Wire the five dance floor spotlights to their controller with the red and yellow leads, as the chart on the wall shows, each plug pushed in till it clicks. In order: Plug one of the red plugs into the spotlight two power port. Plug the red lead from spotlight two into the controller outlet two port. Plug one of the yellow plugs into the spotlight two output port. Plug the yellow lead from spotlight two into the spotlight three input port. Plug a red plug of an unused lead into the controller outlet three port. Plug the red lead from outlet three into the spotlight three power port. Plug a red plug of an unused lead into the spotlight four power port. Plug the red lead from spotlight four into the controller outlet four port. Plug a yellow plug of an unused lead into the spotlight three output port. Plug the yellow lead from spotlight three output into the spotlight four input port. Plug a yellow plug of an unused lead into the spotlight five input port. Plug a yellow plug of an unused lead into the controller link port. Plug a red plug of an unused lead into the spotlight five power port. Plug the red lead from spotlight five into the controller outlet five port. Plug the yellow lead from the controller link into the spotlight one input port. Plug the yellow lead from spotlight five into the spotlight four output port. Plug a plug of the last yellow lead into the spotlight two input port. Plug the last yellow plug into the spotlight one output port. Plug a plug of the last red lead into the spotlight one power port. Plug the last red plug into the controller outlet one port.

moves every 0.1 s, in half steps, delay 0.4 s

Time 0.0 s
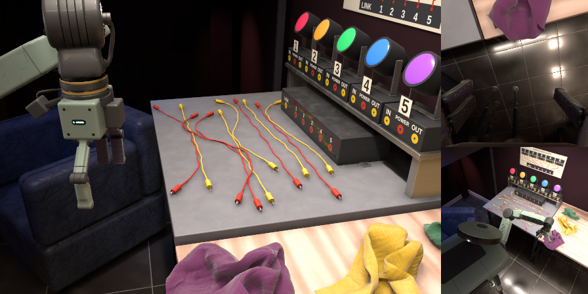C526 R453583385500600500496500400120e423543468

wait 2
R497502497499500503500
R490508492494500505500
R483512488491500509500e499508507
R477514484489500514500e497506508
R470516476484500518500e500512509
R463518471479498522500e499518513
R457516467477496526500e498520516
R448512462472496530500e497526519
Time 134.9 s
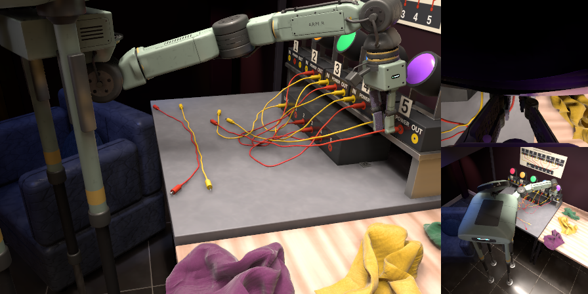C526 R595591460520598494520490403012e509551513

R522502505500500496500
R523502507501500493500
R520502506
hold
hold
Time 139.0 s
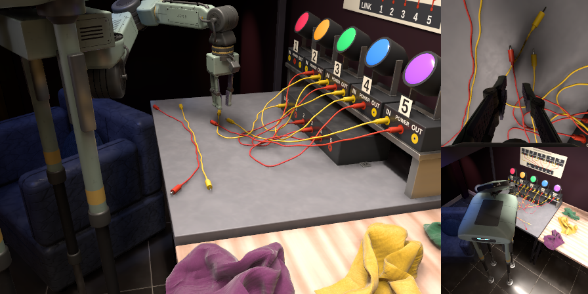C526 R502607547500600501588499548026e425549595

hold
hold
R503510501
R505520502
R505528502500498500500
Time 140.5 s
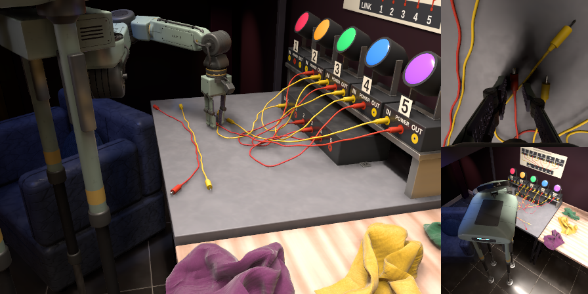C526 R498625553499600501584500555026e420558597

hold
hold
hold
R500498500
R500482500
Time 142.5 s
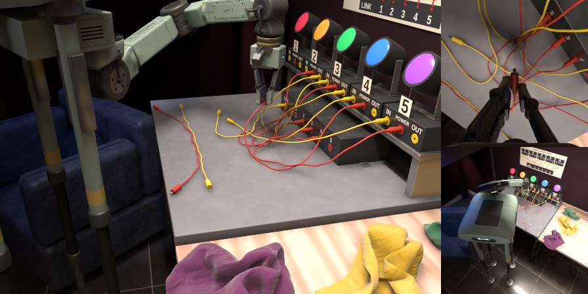C526 R536595519500600501583501444012e468550582

R559564460498544496500
R535580484501520497500
R518582496
R513578494499500498500
R512554483e511524491
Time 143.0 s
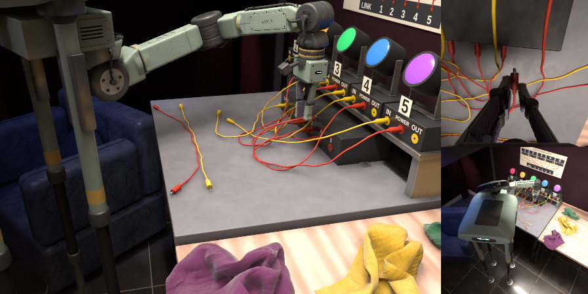C526 R559600498501600500524500403012e493555561

R511528475e512508483
R507508481
hold
hold
hold
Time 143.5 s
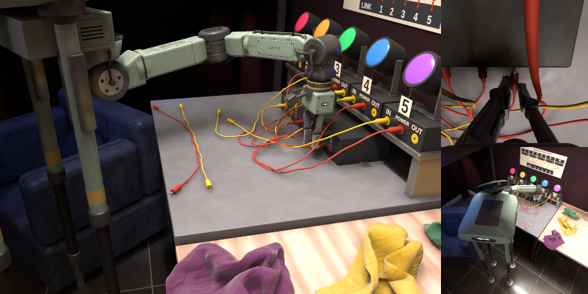C526 R564618495501600500520500402012e498565558

hold
R503498501
R507498501
R510498502
R510500502
R511500504
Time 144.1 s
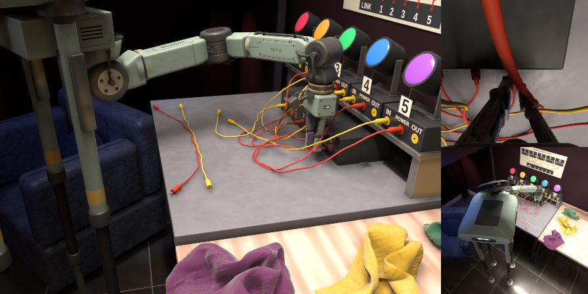C526 R564618493502600500520500402012e499565556

R512500503
R512500503
R514500502501500497500
R515500504
R520500504
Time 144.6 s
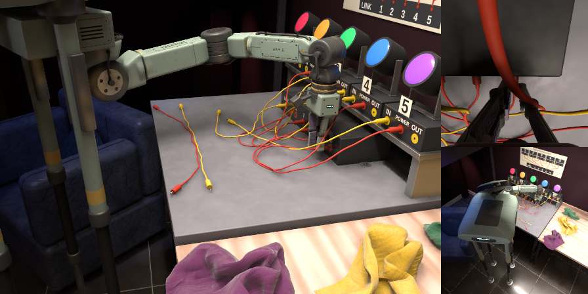C526 R567618494501600500520500402012e500566555

R522502505
R523502507501500493500
hold
hold
R508502503
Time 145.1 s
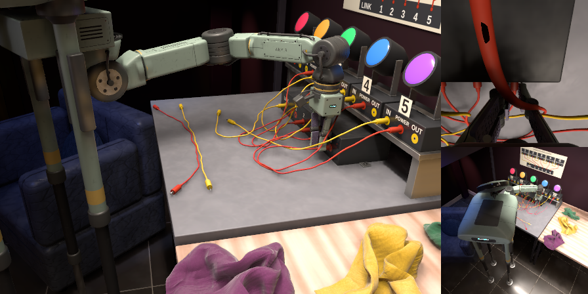C526 R568618494500600500520500402012e500566553

R501502502499500494514
R498500501500500496500
hold
hold
hold
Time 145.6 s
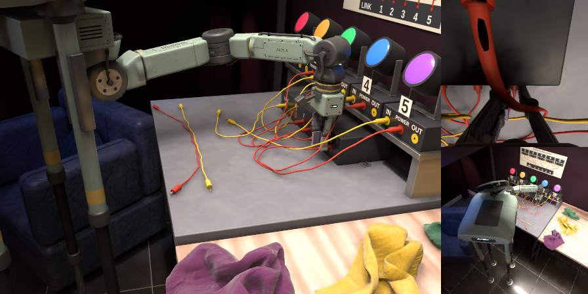C526 R569618494502600501520500402012e500566554

hold
R498498501
R491484500
R484466498e494476505
R473442499e487464510
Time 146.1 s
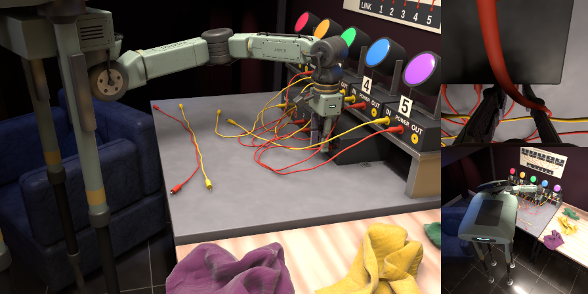C526 R569618494503600501520500402026e500566554

R462424499e482460515
R451418509500494500500e475458522
R443428525500488500500e465462535
R432454559501474497500e443474563
R423484592501460497500e419486587
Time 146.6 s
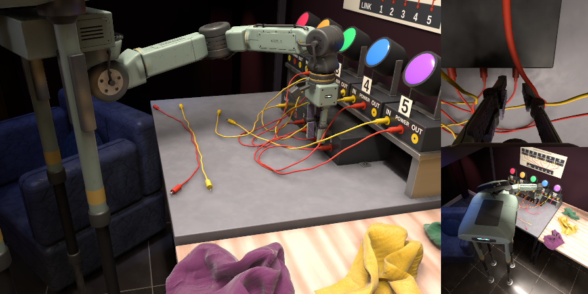C526 R564609494504600501520500402026e498562556

R420504609501452497500e407496590
R417508612501450497500e396498586
R418510609503450497500e392500577
R418512614504448498500e388502568
R419514611504448498500e387502555
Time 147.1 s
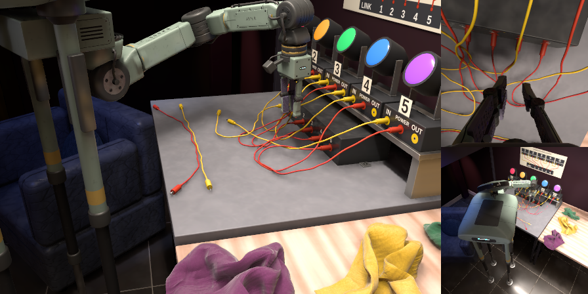C526 R548597508506600502541500409026e486554569

R418518614505446498500e380504550
R419518611505446498500e381504538
R419518611506446499500e382506529
R419520611506448499500e384508519
R421524608506450499500e389512513
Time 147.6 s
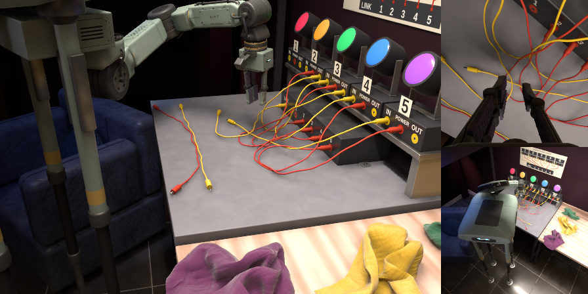C526 R526600537508599508577499436026e457554589

R431538595504456500500e402516507
R446552575504468500500
R465552549503482501500
R481542526
R493524510
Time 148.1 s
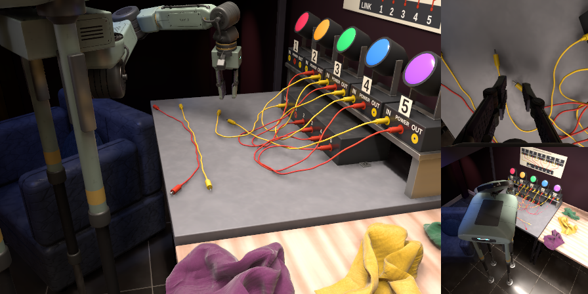C526 R506606566504599516598499478026e426556596

hold
hold
hold
R502510499
R502522499
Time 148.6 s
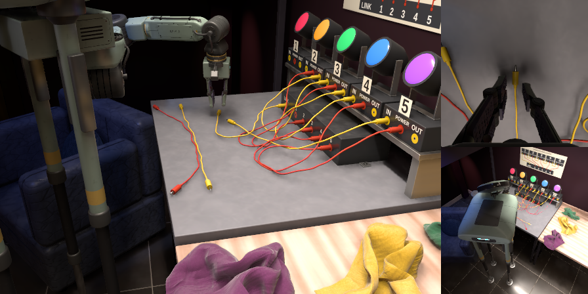C526 R499616575502598517599500489026e414562597

R502532499500502500500
R502534499
R502530499
R502524499500500500474
R500514500
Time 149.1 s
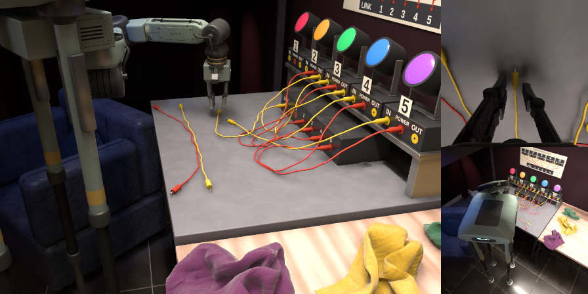C526 R499619575502598518599500489026e414563597

hold
hold
hold
hold
R500496500
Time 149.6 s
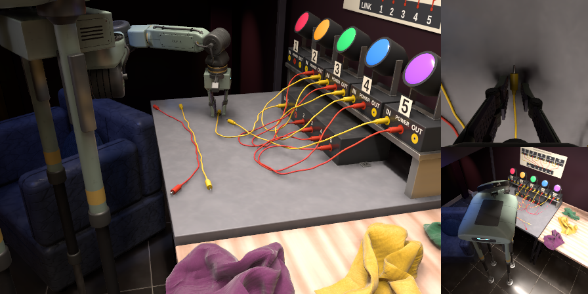C526 R500625575502598518599500488018e415567598

R500482500e499484498
R501462502e503476497
R506436508501506502500e505466496
R516418521501516502500e510460493
R535414548502532505500
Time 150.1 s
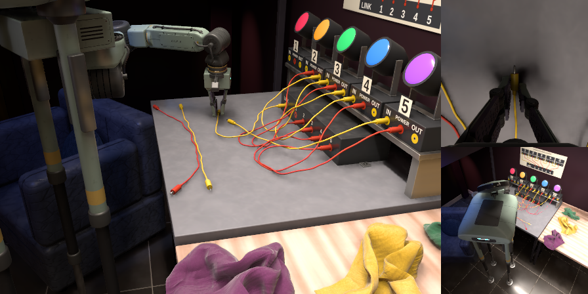C526 R500624575502598517599500488012e414567598

R553416573503548507500
R564426588504558509500
R569432594506564508500e550474495
R573440599509568509500e558474493
R578452601510568507500e562482492
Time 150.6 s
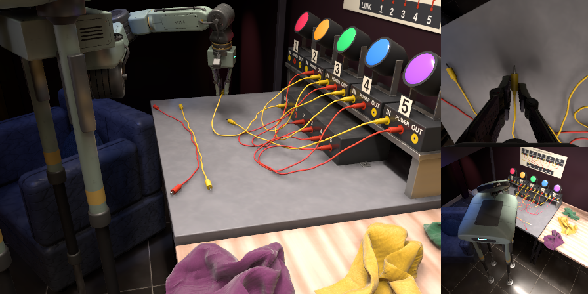C526 R507603584503598518594504467012e419557597

R584468603511568506500e568492491
R586480604513568505500e572498489
R586490599512564503500e575502486
R589496591512556501500e581506481
R589506572511540500500e586510477
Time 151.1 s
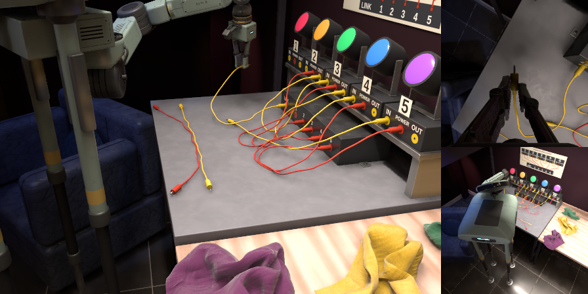C526 R524590607506598520564512424012e431553595

R586514545508522499500e585508470
R570516523
R552514514
R525508506
R510504502502500499500
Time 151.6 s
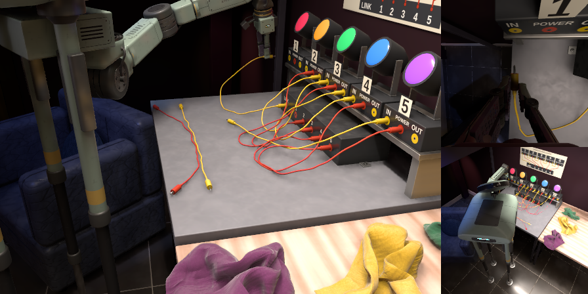C526 R547588628513597522522519404012e453553590

hold
hold
hold
hold
R503500501
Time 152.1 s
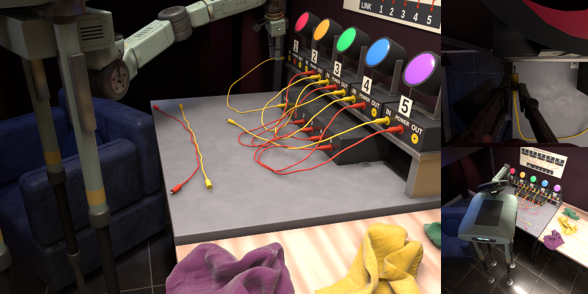C526 R556590631514596524520521404012e465555585

R505500502
R508502503
R511500504
R512500503
R512500501
R512500501
R512500501
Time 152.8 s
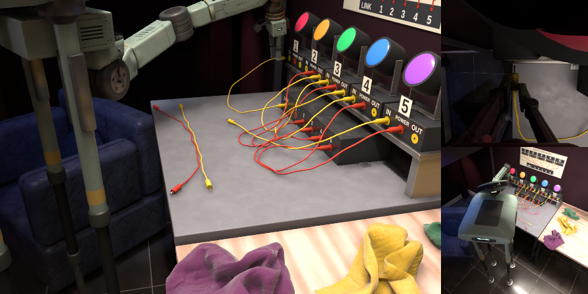C526 R557591631514596524520521404012e467555584

R513500501
R514500502501502497500
R516502502
R518502501
R521502502
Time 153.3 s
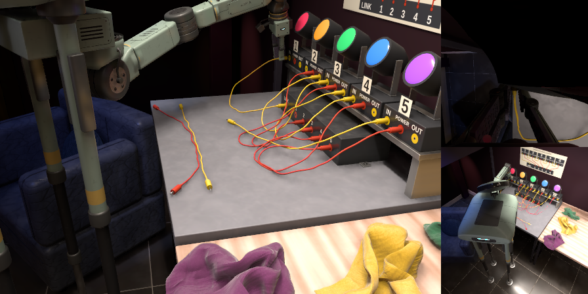C526 R559591632514596524520521404012e471555582

R523502503
R522502501502500495500
hold
hold
R508502499
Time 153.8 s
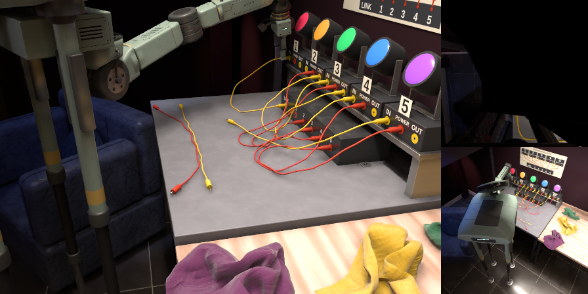C526 R561591632514596523520521404012e475555579

R501502497500502496514
R500502496
R501502497
R500502500
hold
